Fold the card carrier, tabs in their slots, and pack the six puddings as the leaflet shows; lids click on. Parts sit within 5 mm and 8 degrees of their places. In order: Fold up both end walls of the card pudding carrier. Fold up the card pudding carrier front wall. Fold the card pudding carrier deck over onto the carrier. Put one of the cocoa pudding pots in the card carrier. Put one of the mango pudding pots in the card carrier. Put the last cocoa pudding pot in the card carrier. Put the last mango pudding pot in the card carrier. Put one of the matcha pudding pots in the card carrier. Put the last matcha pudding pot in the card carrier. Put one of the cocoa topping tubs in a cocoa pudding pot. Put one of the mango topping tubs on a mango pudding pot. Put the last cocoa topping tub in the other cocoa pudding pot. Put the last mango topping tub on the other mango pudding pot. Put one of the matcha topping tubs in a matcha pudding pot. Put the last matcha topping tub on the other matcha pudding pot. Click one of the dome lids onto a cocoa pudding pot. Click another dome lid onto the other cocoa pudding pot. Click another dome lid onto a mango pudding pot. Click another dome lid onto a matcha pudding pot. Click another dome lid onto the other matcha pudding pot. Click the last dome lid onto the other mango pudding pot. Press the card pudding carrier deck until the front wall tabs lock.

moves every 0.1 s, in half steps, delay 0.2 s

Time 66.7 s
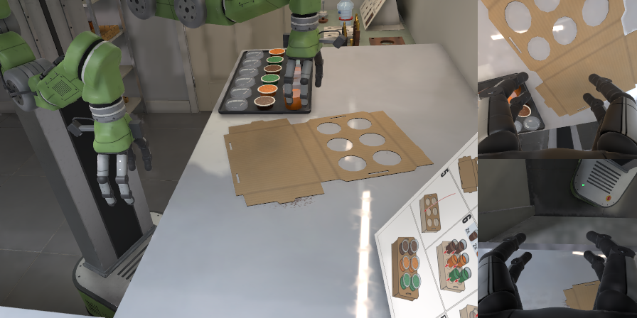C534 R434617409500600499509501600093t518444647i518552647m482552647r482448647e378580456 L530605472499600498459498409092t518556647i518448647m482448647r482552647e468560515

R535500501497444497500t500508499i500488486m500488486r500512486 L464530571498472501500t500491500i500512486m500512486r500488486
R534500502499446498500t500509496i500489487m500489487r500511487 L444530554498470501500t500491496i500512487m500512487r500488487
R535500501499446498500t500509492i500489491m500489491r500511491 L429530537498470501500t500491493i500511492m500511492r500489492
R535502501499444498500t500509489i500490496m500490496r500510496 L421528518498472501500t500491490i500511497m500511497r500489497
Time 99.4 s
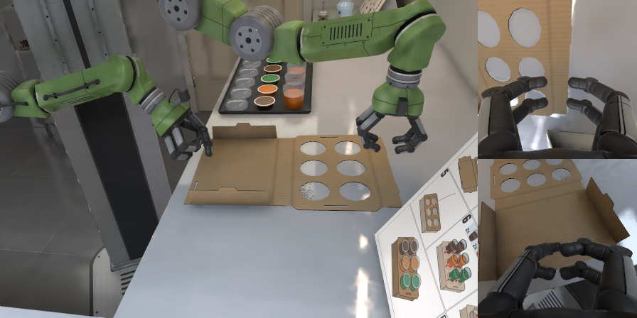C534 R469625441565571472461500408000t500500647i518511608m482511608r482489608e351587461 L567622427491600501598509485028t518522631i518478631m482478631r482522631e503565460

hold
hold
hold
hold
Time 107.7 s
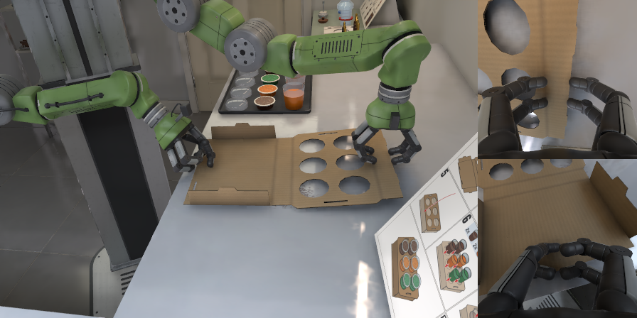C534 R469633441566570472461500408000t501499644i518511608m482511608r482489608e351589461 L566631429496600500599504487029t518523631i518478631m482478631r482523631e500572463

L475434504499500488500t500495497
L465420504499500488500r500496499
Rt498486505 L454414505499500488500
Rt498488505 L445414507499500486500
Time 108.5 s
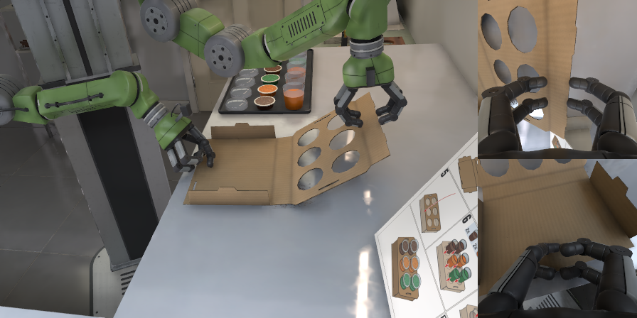C534 R469633441566570472461500408000t501498644i518511608m482511608r482489608e351589461 L556605430513599498598487487029t518523630i518478631m482478631r482523630e487575467

L467480503500500497500
L484494502
L504510499501500504500t500497499r500500501
L525526496502498509500t500498499
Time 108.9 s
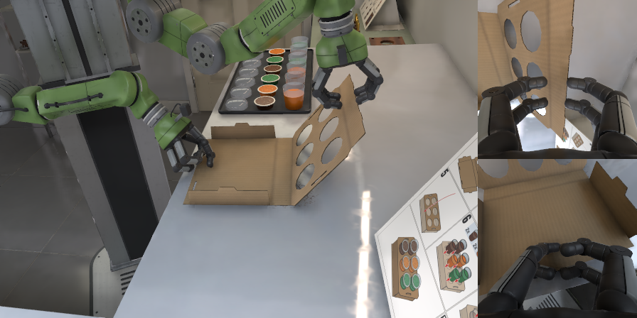C534 R469633441566570472461500408000t501498644i518511608m482511608r482489608e351589461 L546595431520598497597480487025t518520630i518478631m482478631r482519629e479574469

L544546494501498512500t500499500
L557564492501500514500r500501502
L561574491502500516500t500499500r500501501
L561578491502500516500r500501501
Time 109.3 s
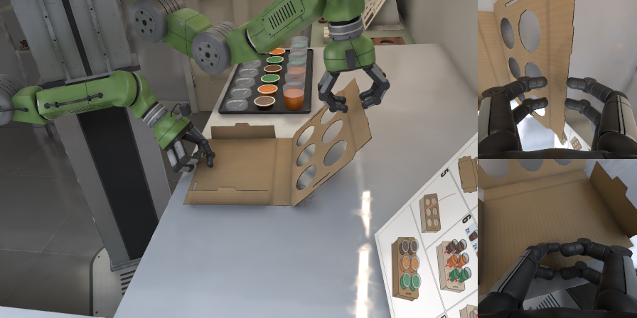C534 R469633442566570472461500408000t501498644i518511608m482511608r482489608e351589461 L551599431516599498598484487026t518520630i518478631m482478631r482520630e483574467

L554572494502500519500t500499500r500501500
L539558495503500523500t500502501
L523536497501500522500
L510516500
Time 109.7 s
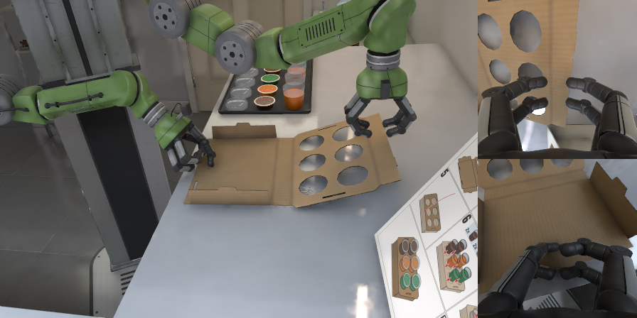C534 R469633442566570472461500408000t501497645i518511608m482511608r482489608e351589461 L563615429502600500599498487025t518519630i518478631m482478631r482521631e496572464

L501502502t500501500
Lt500501500
hold
R496508501
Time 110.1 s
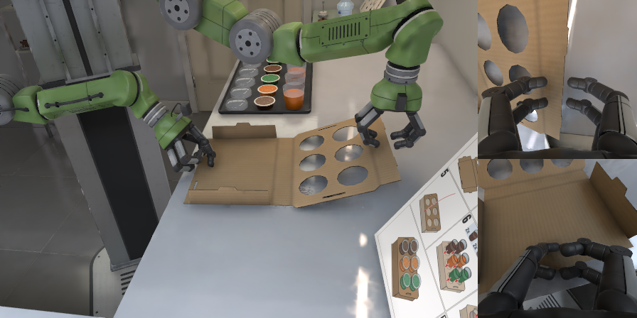C534 R469633442566570472461500408000t501497645i518511608m482511608r482489608e351589461 L566620429492600501599508487027t518521631i518478631m482478631r482522631e503567462

R494492502
R481486505 L497506502t500505500i500495500m500495500r500505500
R456488509 L492518503499500496500t500508500i500492500m500492500r500508499
R446498509t500505500 L490528503
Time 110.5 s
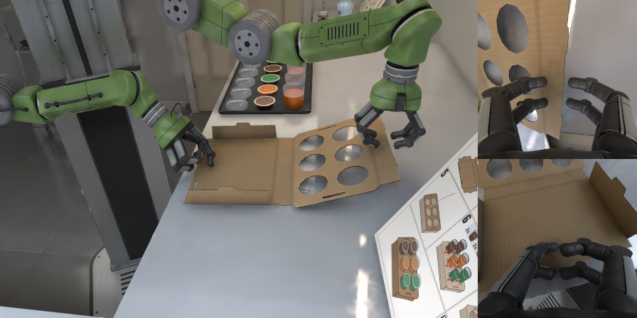C534 R469633441565570472461500408002t500494647i518511608m482511608r482489608e351589461 L566620429492600501599508487028t518522631i518478631m482478631r482522631e503567462

R455512507t500509499 L487530503500500493500
R475520504t501510499 L490522500r500502500
R491526502
R498524501t500502500 L497504500t500498500i500504500m500503500r500497500
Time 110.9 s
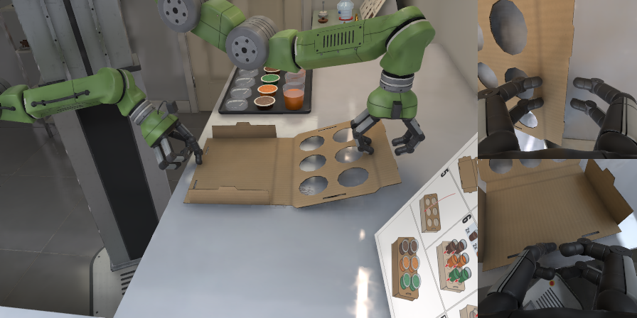C534 R460632443565571472461500408002t499494648i518511608m482511608r482489608e342588461 L565625429495600501599505487042t518529631i518471631m482471631r482529630e500571463

R498524497t500501500 L496506501t500497500i500501500m500501500r500499500
L493508500499500498500t500491498i500510497m500510497r500490497
Rt499498501 L490508500498500494500t500484494i500521490m500521490r500479490
L487510500499500488500t500477488i500531481m500531481r500468481
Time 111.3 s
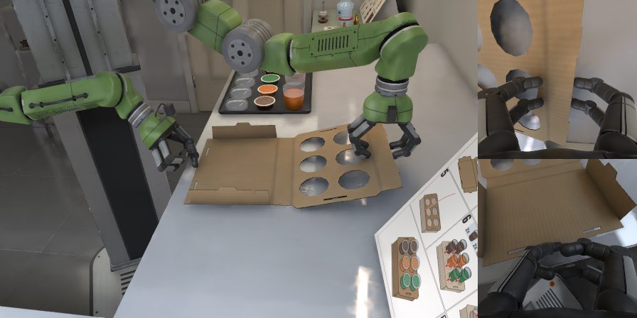C534 R460633444566570472461500408000t501502646i518511608m482511608r482489608e341588461 L564627429496600500599504487040t518529631i518472631m482472631r482528630e499573463

Rt498497501 L489516499499500478500t500479489i500528483m500527483r500471481
L493520498498500471500t500487495i500515495m500515495r500480490
L494526499496500465500t500496500i500500510m500500510r500489496
L490526500494500466500t500501501i500491514m500492514r500495499
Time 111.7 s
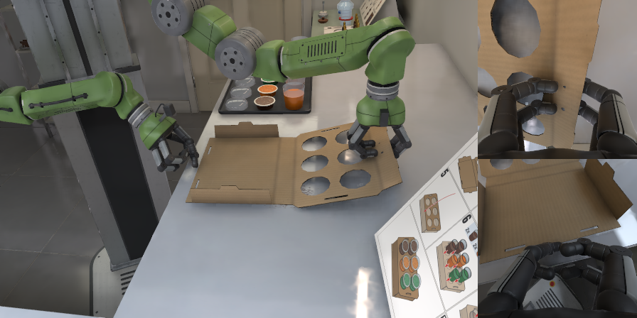C534 R460633444566569472461500408000t501502646i518511608m482511608r482489608e341588461 L563629429504600499599496487000t518510624i518497614m482497614r482510624e493578465

Rt498497501 L483522501494500469500t500504500i500486513m500487513r500499499
L477514500496500478500t500504499i500484512m500484512r500502499
Rt498495503 L473506501500500490500t500503499i500484510m500485510r500502499
Rt498497502 L471502502501500502500t500492499i500496505m500499504r500494498
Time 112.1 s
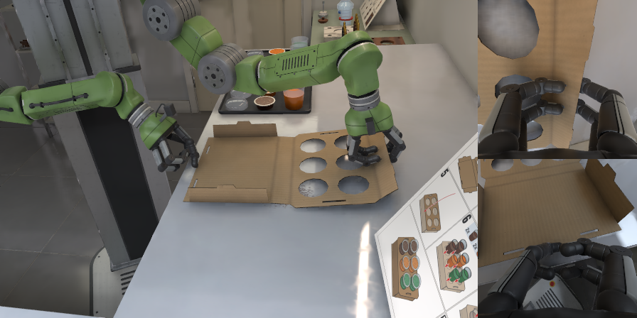C534 R460633444566570472461500408000t501502645i518511608m482511608r482489608e341588461 L563633429526596496596474488000t518514630i518500619m482499619r482513630e481587469

Rt498496502 L471500502501500512500t500490499m500502502r500492499
L470502503503500520500t500490499i500502501m500503501r500492499
Rt499495502 L468500502504500528500t500493497i500499501m500499501
Rt499488505 L468500502506500534500i500498502m500498502r500495498
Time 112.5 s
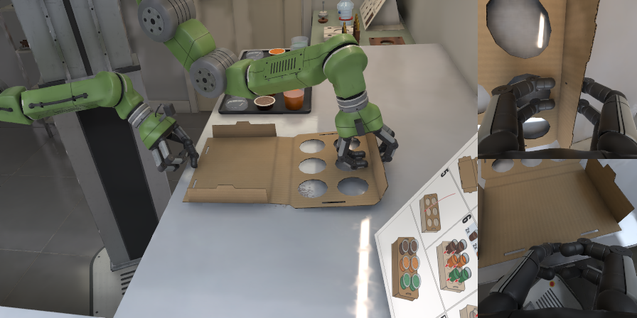C534 R460634444566570472461500408000t500505644i518511608m482511608r482489608e341588461 L559633430527596496595473488010t518517633i518490628m482491628r482517631e478589471

L467504503505500536500m500497502
Rt500488505 L467506503504500535500i500498501
Rt500485507 L466510501503500530500t500492496r500493497
Rt500480510 L467516500504500525500
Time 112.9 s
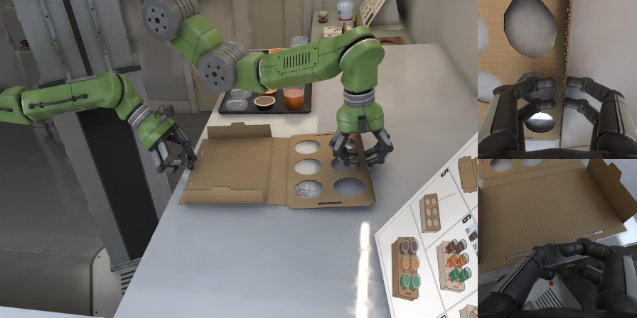C534 R459634443565570472461499408000t500511640i518511608m482511608r482489608e341588461 L555632431507600499599493487013t518518634i518489629m482490630r482519633e484584468

Rt499483509 L471522502502500516500
Rt499481509 L478518502r500495498
Rt499483507 L482512503
Rt498481509
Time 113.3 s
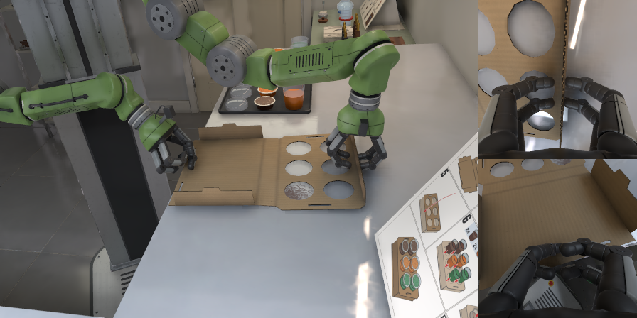C534 R459634443565570471461499408000t502510639i518511608m482511608r482489608e341589461 L550634431491600501599509487012t518517633i518488630m482489630r482517632e489581467

Rt497481509
Rt497480509 L493502500
hold
Rt497480509
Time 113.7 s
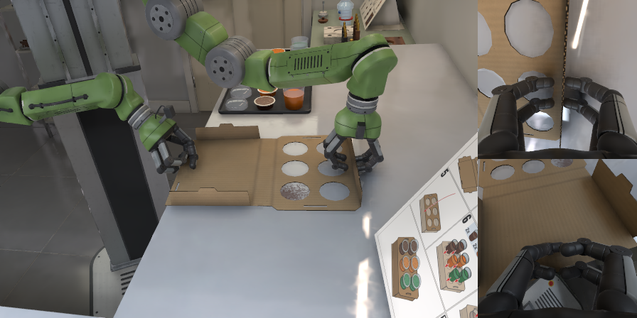C534 R459634443566570472461499408000t503505641i518511608m482511608r482489608e341589461 L549636431490599501599510486011t518515632i518488630m482489630r482516631e488582467

R500516503 Lm500499500
Rt496480509
L493500500
Rt496481509 L497494500500498500500
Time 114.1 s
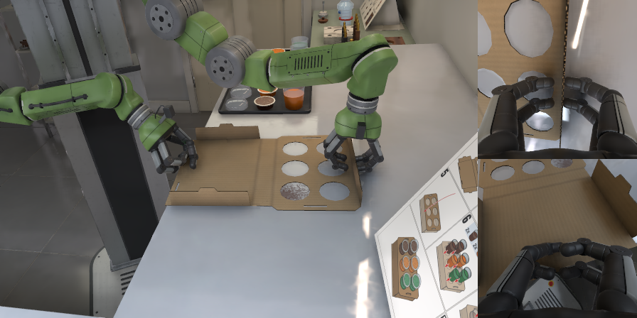C534 R459634443566570471461499408000t503504642i518511608m482511608r482489608e341589461 L549636431490599501599510486011t518515632i518488630m482488630r482516631e488581467

L504484499500498497500
L512478499500500493500
Rt497479508 L519478498497500490500
L525482496499500488500
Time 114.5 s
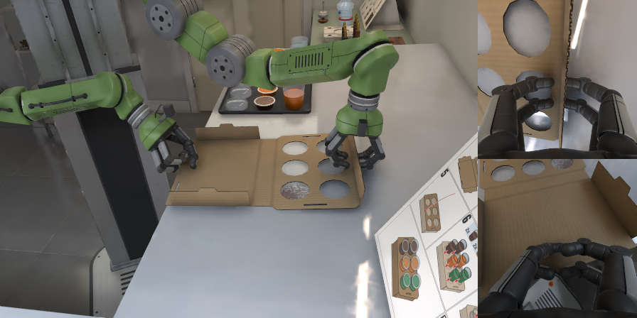C534 R460633443566570471461499408000t501505643i518511608m482511608r482489608e341588461 L550633431491600501599509487009t518513631i518488630m482488630r482514631e488581467

L532486496499500488500t500502500i500497501m500497500r500503500
Rt497483506 L532488496498500491500t500504501r500502501
Rt497484505 L530486497t500509500i500491500m500492500r500508500
L524478499499500493500t500509500i500490500m500492500r500508500
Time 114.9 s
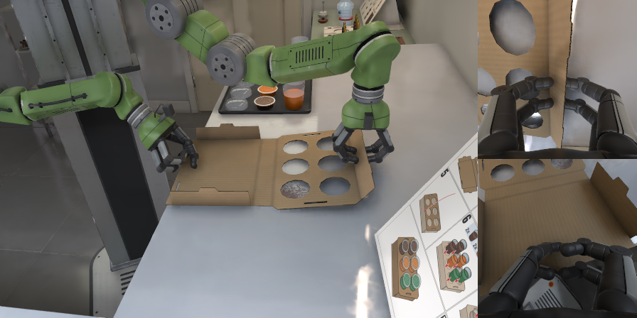C534 R459633443566569471461499408000t501502645i518511608m482511608r482489608e341588461 L555630430499600500599501487009t518512630i518486630m482487630r482514630e489580466

Rt497485504 L517468499499500488500i500490500
Rt497486504 L507468500497500487500i500497500
Lr500501500
Rt497487504 Li500502500
